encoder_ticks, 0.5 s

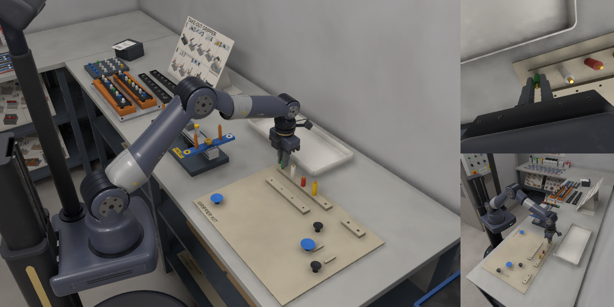R joints -12 59 48 1 73 -3, 658 135 53, 0 1 -100, 26 -97 -1, 14. Torso joints 486. Camera 144 -961 972, 23 77 -59, 95 -30 -3
1906,2722,2590,2055,2877,2018,14,486

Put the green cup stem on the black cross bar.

1827,2648,2625,2054,2914,2097,0,486
